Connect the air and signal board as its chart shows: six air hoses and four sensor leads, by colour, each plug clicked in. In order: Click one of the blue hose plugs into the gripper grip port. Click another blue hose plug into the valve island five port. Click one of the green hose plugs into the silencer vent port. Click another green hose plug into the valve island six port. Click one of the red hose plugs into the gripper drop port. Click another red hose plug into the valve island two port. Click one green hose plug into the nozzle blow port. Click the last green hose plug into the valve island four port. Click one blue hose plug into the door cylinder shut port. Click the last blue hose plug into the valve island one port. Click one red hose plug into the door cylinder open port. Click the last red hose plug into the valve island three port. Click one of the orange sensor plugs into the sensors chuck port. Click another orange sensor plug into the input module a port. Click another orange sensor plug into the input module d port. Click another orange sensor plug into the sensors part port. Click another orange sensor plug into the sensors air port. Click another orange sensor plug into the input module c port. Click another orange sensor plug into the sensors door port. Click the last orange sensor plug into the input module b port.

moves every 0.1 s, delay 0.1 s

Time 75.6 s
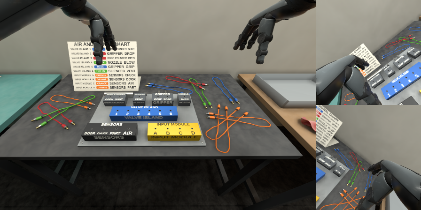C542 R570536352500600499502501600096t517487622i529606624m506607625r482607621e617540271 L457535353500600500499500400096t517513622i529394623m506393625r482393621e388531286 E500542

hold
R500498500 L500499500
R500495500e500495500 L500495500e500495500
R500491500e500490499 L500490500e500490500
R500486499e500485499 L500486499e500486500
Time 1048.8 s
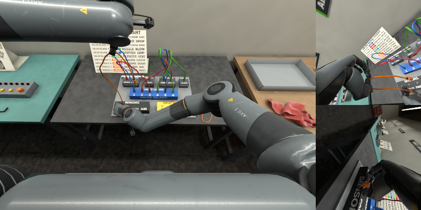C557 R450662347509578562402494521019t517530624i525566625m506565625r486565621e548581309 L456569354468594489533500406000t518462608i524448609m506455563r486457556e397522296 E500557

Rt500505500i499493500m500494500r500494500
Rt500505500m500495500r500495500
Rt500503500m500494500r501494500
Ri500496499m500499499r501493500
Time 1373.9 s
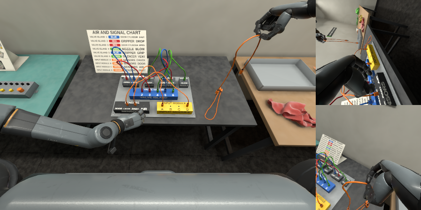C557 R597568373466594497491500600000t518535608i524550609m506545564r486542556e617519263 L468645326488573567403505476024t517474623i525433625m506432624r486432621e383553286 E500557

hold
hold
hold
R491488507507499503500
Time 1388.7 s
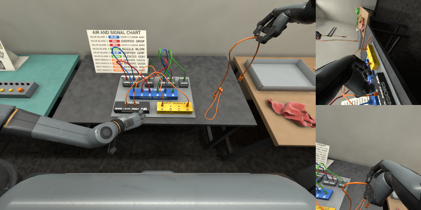C557 R586563361467594509527500596000t517535608i524550609m506545564r486542556e621526245 L468645326488573567403505476024t517474623i525433625m506432624r486432621e383553286 E500557

hold
hold
hold
hold
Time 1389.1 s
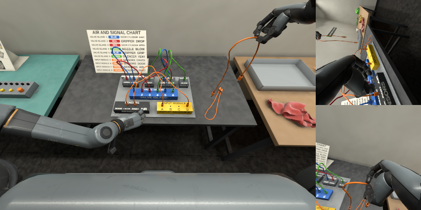C557 R586563361467594509527500596000t517535608i524550609m506545564r486542556e621526245 L468645326488573567403505476024t517474623i525433625m506432624r486432621e383553286 E500557

hold
hold
hold
hold
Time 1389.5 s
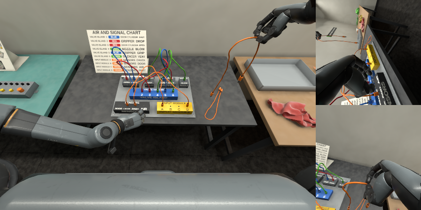C557 R586563361467594509527500596000t517535608i524550609m506545564r486542556e621526245 L468645326488573567403505476024t517474623i525433625m506432624r486432621e383553286 E500557

hold
hold
hold
hold
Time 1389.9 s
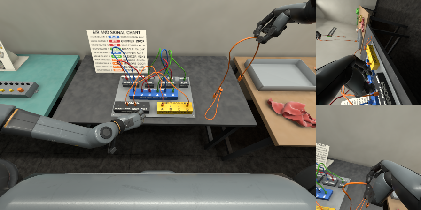C557 R586563361467594509527500596000t517535608i524550609m506545564r486542556e621526245 L468645326488573567403505476024t517474623i525433625m506432624r486432621e383553286 E500557

hold
hold
hold
hold
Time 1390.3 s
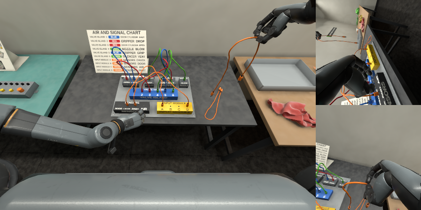C557 R586563361467594509527500596000t517535608i524550609m506545564r486542556e621526245 L468645326488573567403505476024t517474623i525433625m506432624r486432621e383553286 E500557

hold
hold
hold
hold
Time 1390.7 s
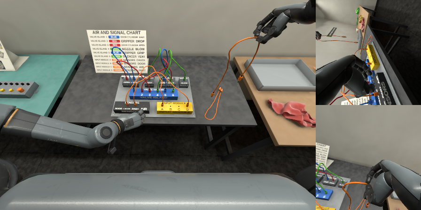C557 R586563361467594509527500596000t517535608i524550609m506545564r486542556e621526245 L468645326488573567403505476024t517474623i525433625m506432624r486432621e383553286 E500557

hold
hold
hold
R490499496500501500500
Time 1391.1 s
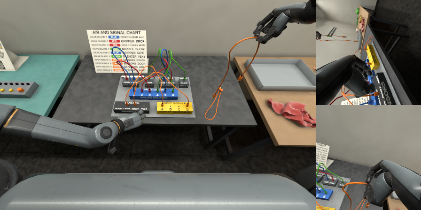C557 R586563361467594509527500596000t517535608i524550609m506545564r486542556e621526245 L468645326488573567403505476024t517474623i525433625m506432624r486432621e383553286 E500557

R480498491
R477497489500501500500
R477497490500501500500
R477498492
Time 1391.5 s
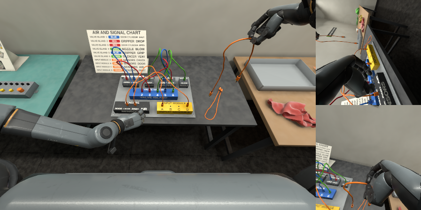C557 R579562358468594510529500596000t517535608i524550609m506545564r486542556e622526244 L468645326488573567403505476024t517474623i525433625m506432624r486432621e383553286 E500557

R474499493500501501500
R466498491500502501500
R457498488500502500500
R452497487500502500500
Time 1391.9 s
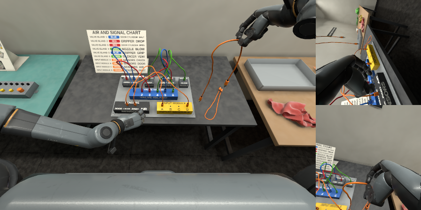C557 R565562354467594511531500595000t517535608i524550609m506545564r486542556e621524246 L468645326488573567403505476024t517474623i525433625m506432624r486432621e382553286 E500557

R453498488500502500500
R463499491e494487516
R474500494500501501500
R480501495
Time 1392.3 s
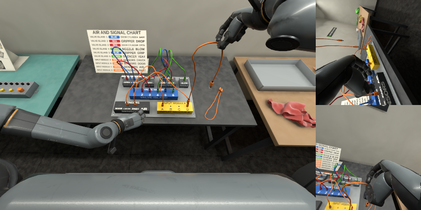C557 R548561350468594512534500594000t517535608i524550609m506545564r486542556e619517253 L468645326488573567403506476024t517474623i525433625m506432624r486432621e383553286 E500557

R479500495e489481509
R475501495e480464506
R471500495500501500500e468448503
R469501494500502500500e460447503
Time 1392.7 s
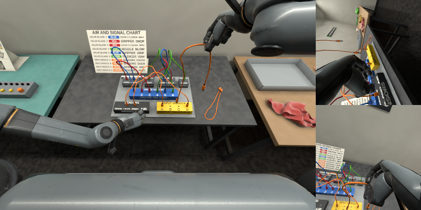C557 R537562348467594512534500594000t517535608i524550609m506545564r486542556e613508257 L468645326488573567403505476024t517474623i525433625m506432624r486432621e382553286 E500557

R465501494500502500500e456452505
R459503493500502500500e455462512
R455505492500503500500e464479524
R453507492e474494533
